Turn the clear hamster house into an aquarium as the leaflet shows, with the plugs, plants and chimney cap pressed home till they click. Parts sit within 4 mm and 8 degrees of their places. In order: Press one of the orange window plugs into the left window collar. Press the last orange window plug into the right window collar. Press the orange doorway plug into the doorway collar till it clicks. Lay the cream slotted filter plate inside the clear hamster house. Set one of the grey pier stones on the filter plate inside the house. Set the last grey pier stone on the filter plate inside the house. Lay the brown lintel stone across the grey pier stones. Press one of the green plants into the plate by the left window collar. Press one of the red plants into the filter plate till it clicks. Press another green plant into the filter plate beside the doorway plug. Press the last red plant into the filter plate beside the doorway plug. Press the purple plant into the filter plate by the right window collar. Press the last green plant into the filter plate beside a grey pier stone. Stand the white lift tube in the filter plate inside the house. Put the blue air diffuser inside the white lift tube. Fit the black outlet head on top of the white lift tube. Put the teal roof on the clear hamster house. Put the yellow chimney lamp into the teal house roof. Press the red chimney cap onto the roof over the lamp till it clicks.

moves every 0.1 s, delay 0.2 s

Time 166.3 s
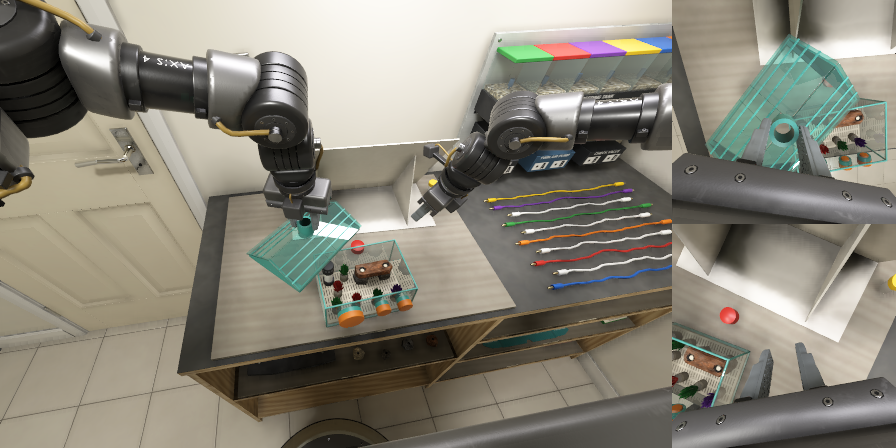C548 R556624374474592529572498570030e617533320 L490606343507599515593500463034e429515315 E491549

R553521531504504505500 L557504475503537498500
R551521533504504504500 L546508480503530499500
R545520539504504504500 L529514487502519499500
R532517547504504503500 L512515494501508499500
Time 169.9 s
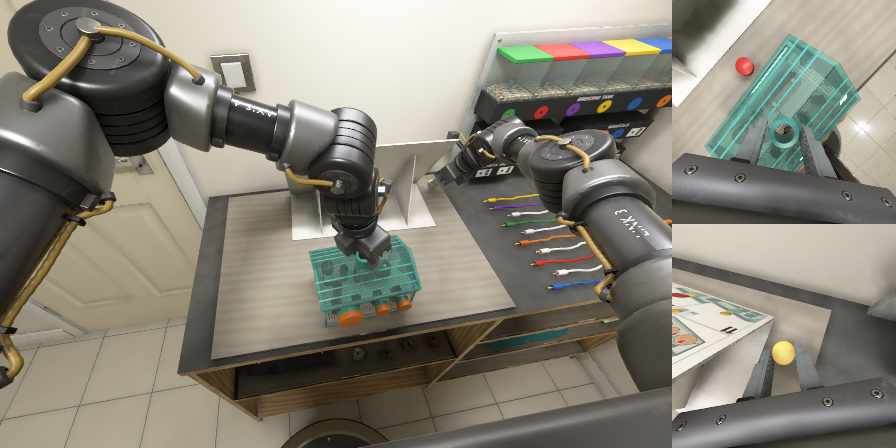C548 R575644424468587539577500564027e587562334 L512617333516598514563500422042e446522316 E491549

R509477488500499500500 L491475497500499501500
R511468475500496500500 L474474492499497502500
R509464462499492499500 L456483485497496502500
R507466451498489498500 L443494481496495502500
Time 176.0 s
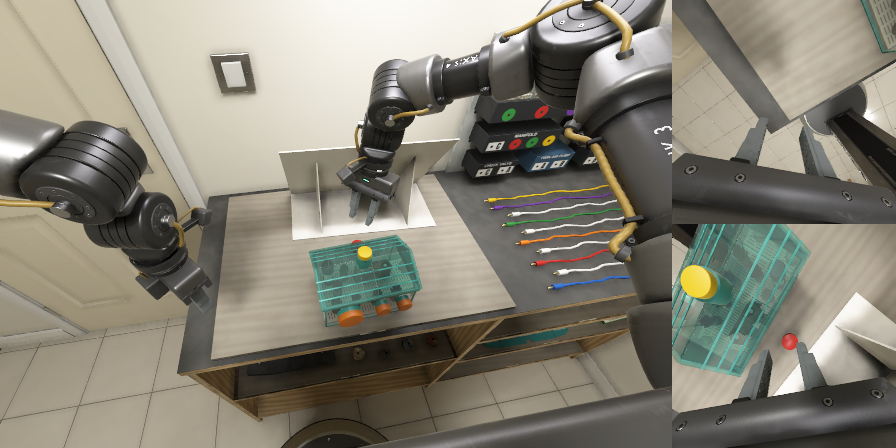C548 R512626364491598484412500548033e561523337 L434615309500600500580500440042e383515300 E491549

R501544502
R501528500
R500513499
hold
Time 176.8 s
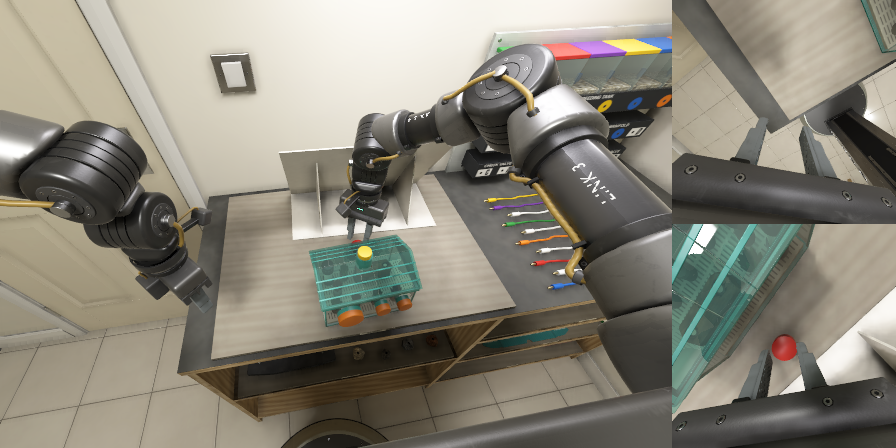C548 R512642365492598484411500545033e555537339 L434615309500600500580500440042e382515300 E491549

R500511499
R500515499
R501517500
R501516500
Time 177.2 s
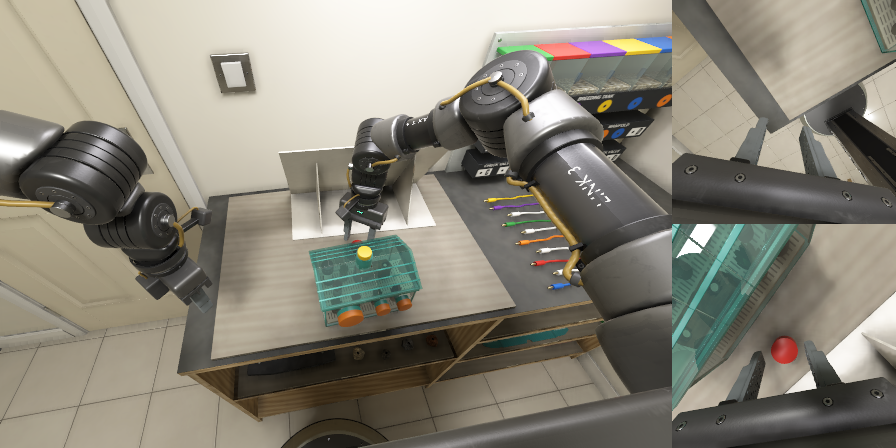C548 R512647365492598484411500545052e554540339 L434615309500600500580500440042e382515300 E491549

R500510500
hold
hold
hold
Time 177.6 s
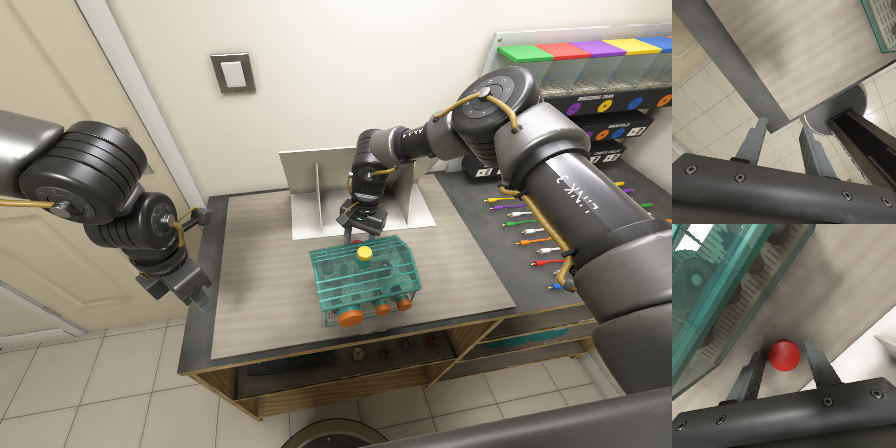C548 R512651365492598484411500545052e553543339 L434615309500600500580500440042e382515300 E491549

hold
R500500500500500500460
R500500500500500500460
R500500500500500500460
R500500500500500500463
R500497500
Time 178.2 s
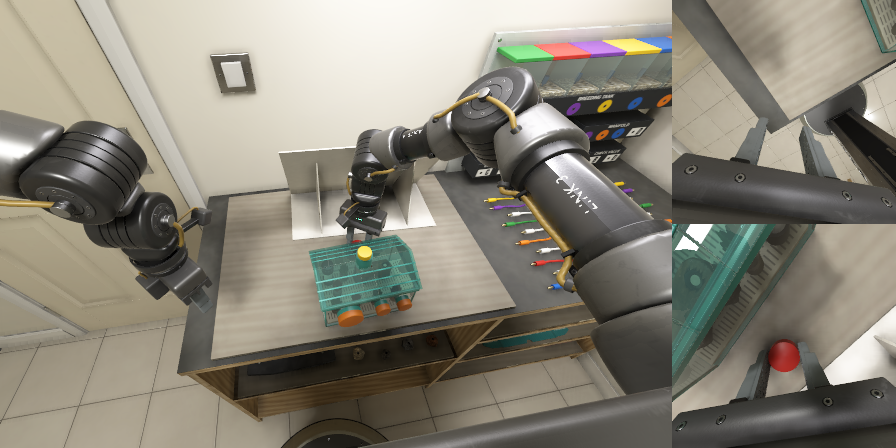C548 R512651365492598484411500545036e553543339 L434615309500600500580500440042e382515300 E491549

R500486500
R500472499
R500456497
R501445494500501500500
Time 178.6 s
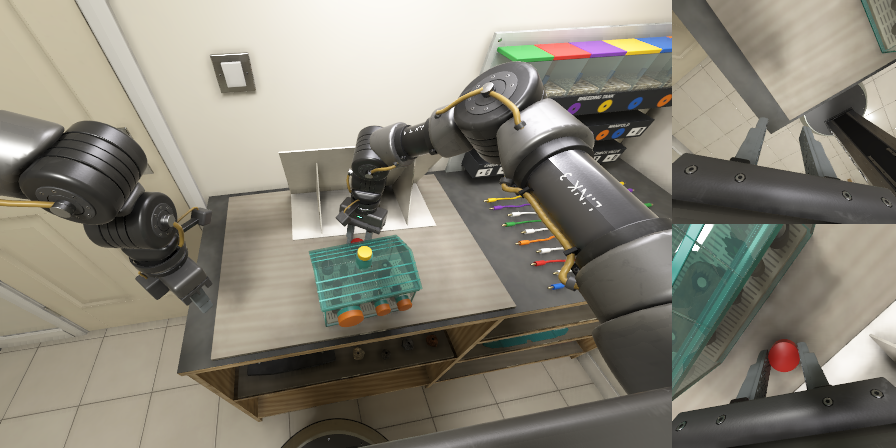C548 R512644365492598484411500545036e554539339 L434615309500600500580500440042e382515299 E491549

R500439490
R501440483499502500500
R501443472499503500500e519454487
R502447461499504500500
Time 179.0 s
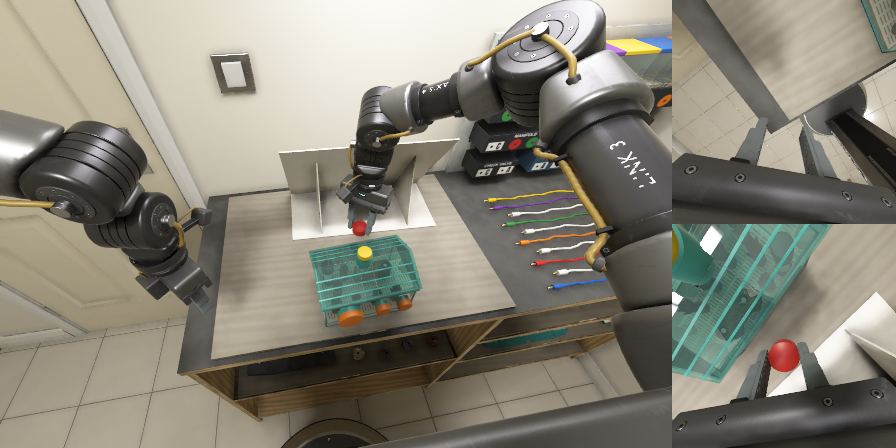C548 R512620360492598485412500547036e560522336 L434615309500600500580500440042e382515300 E491549

R502457453499504500500
R503467450499504500500
R503480456499503500500
R502490466499502500500
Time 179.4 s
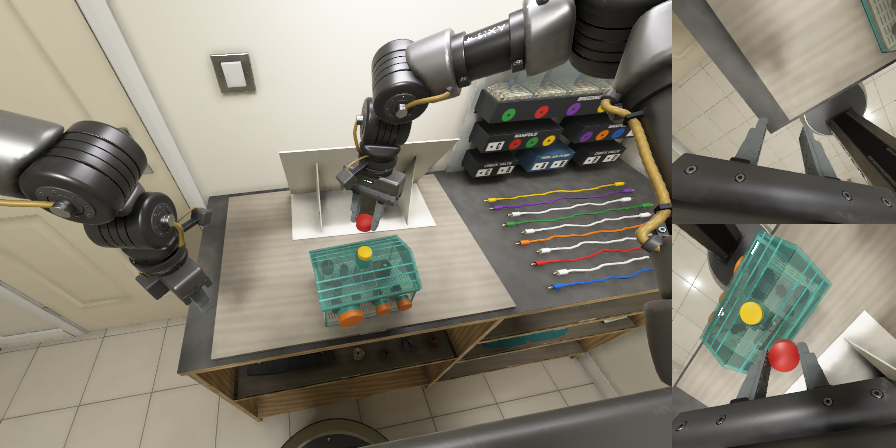C548 R513605345491598485414500551036e570507331 L434615309500600500580500440042e382515300 E491549

R501497481
hold
hold
hold
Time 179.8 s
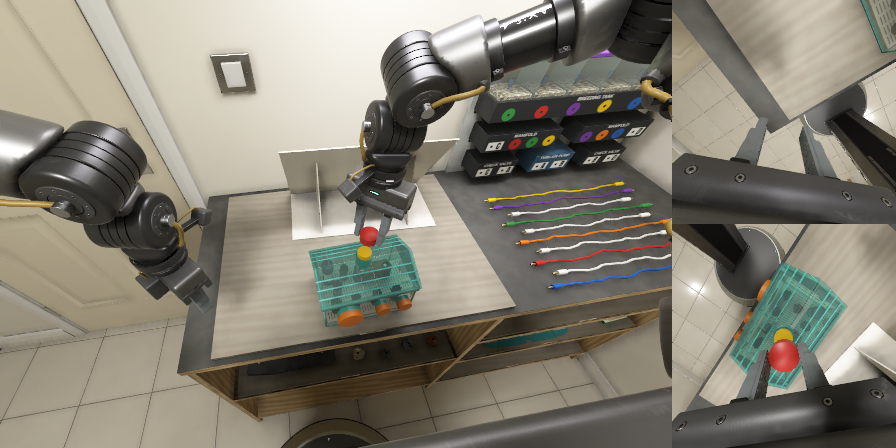C548 R513602335491598485415500553036e574505329 L434615309500600500580500440042e382515300 E491549

hold
R498506497496500503500
R496511495491500506500
R497513496489500507500
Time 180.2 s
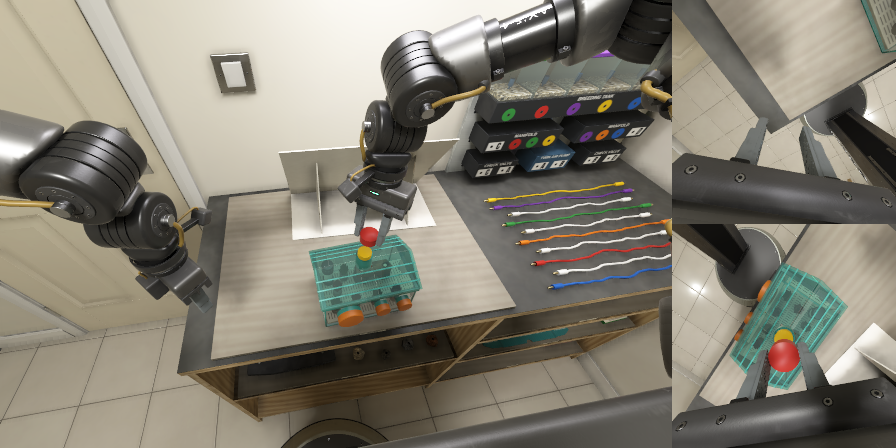C548 R513603335489598483415500553036e574506330 L434615309500600500580500440042e382515300 E491549

R499511499490501506500
R500508500
R500505499498500501500
R499503498
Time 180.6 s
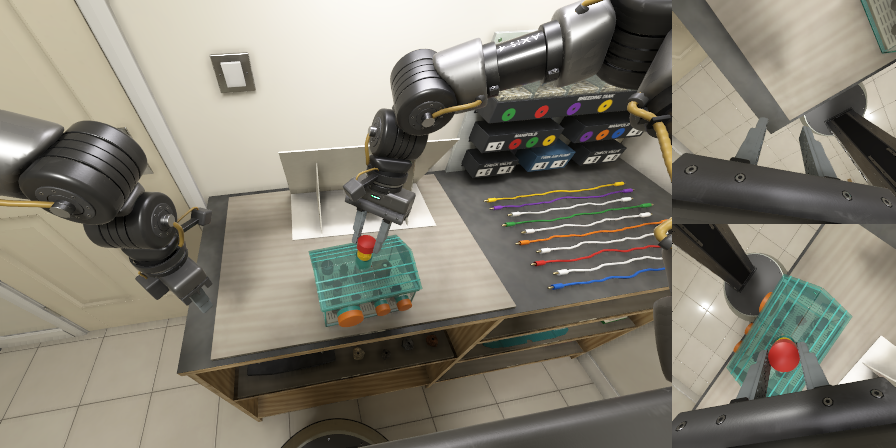C548 R512608334482594471415500553036e578513332 L434615309500600500580500440042e382515299 E491549

hold
R499502498
R499501498
R499500497
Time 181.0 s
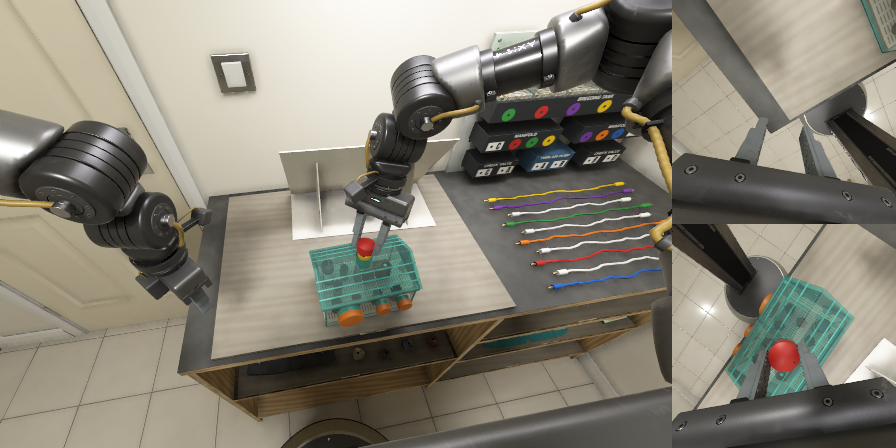C548 R512609334482594471415500553036e578514332 L434615309500600500580500440042e382515300 E491549

R499500497
R499501498501500500500
R499502499502500499500
R500502500503500498500
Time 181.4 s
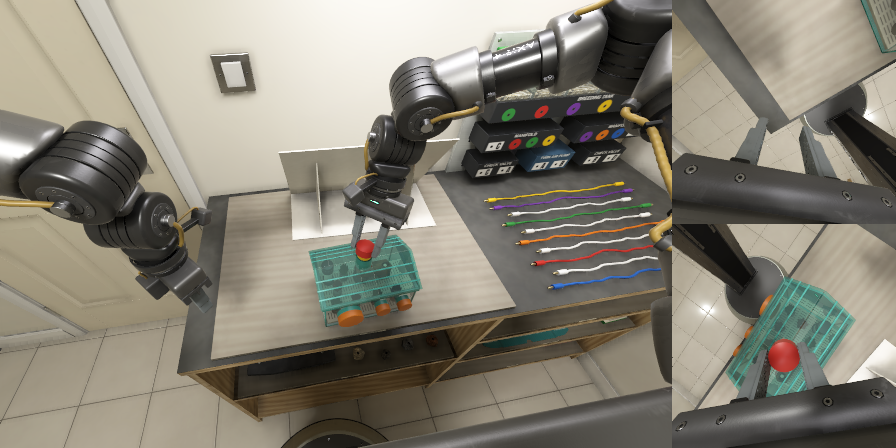C548 R511609333482594471415500553036e578514332 L434615309500600500580500440042e382515300 E491549

R500503500505500497500
R500503500507500496500
R500503500508500495500
R500503501507500496500
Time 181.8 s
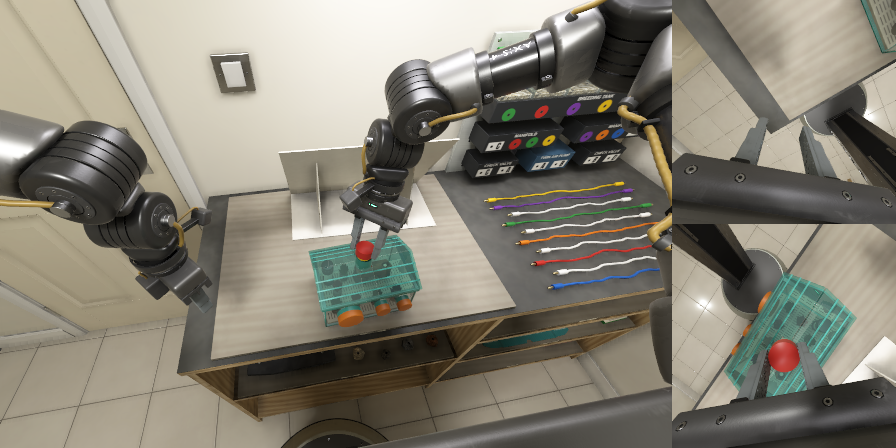C548 R511610333486596477415500553036e575513332 L434615309500600500580500440042e382515300 E491549

R500504501505500496500
R501506500503500498500
R500509499
R500512499
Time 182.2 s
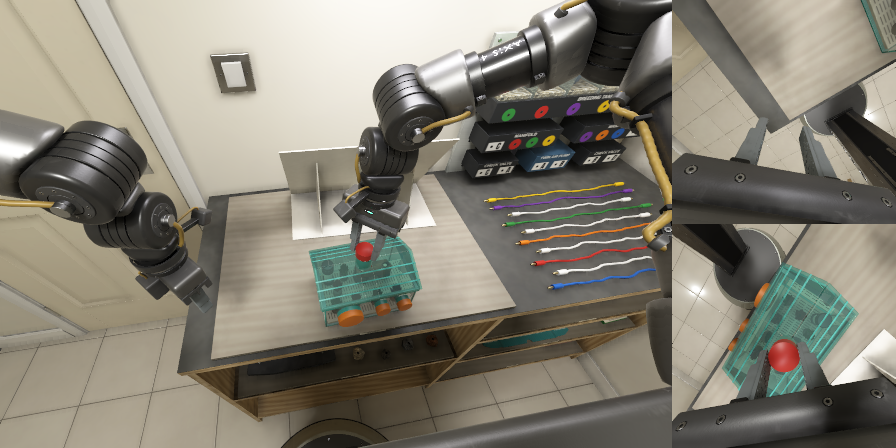C548 R511611333491598485415500553036e571511332 L434615309500600500580500440042e382515300 E491549

R500514499e495506503
R500514499e495506503
Re496507503
R500510499
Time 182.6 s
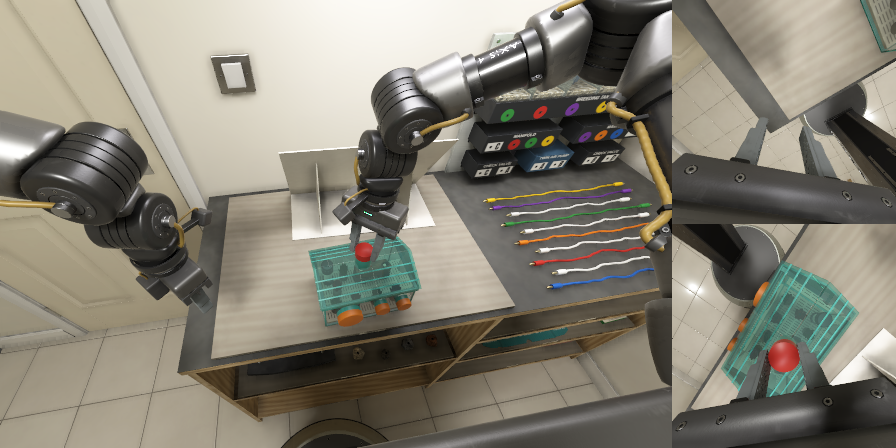C548 R511612334490598485415499553036e571512333 L434615309500600501580501440042e382516301 E491549

R500506500
R500503500
R500500500
hold
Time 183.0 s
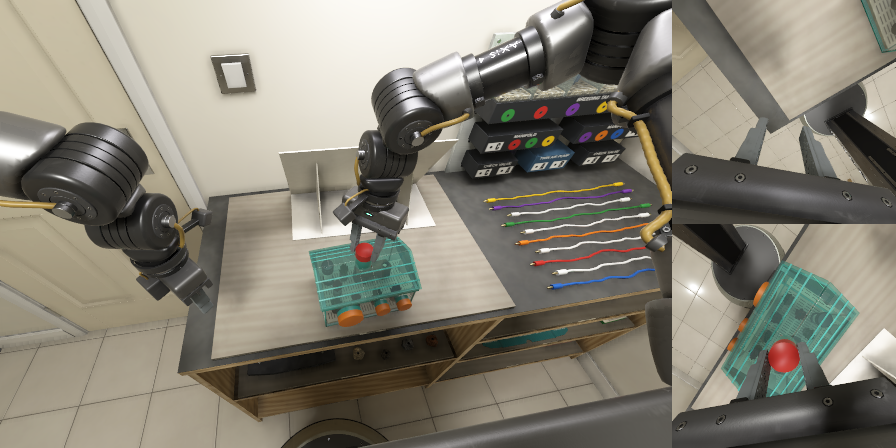C548 R511612333490598485415500553036e571511332 L434615309500600500580500440042e382515300 E491549

R500499500
hold
hold
R500500499500500500524
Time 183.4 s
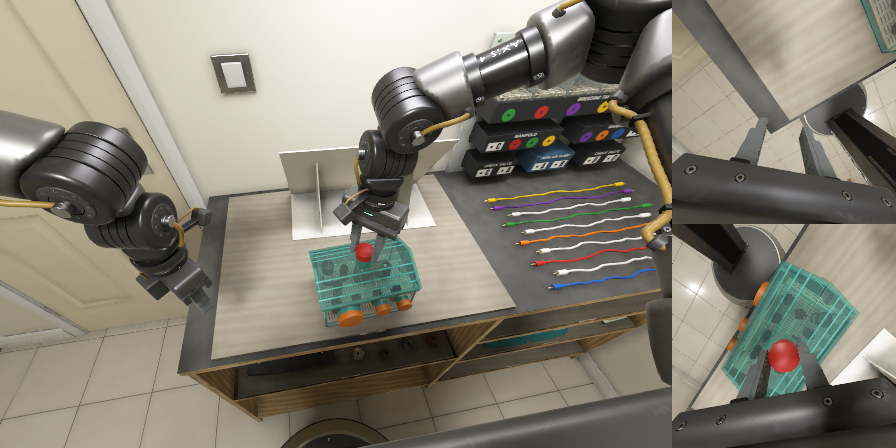C548 R512612333491598485415500553036e571511332 L434615309500600500580500440042e382515300 E491549

hold
hold
hold
hold
hold
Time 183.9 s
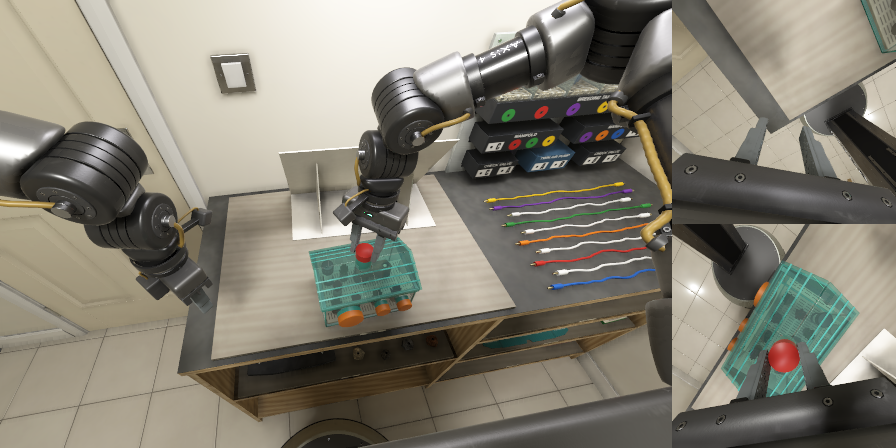C548 R511612333490598485415500553038e571511332 L434615309500600500580500440042e382515300 E491549

hold
hold
R500492500
R500479501
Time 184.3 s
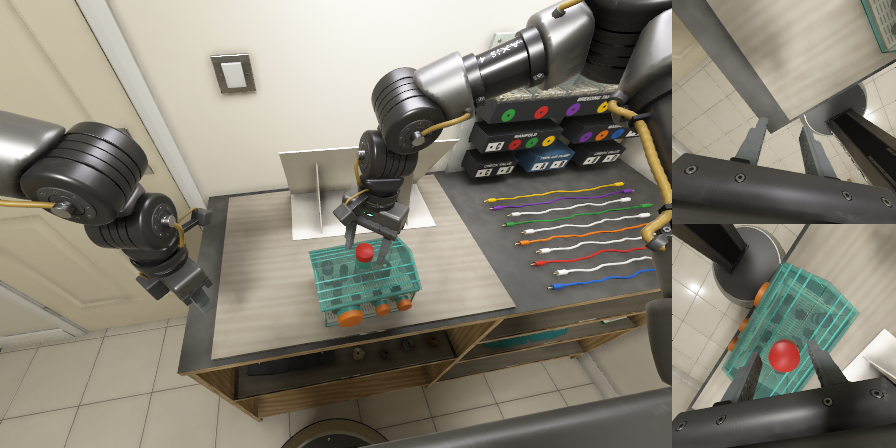C548 R512612333490598485415500553060e571511332 L434615309500600500580500440042e382515300 E491549

R506465502
R515454503
R529454506
R543463510
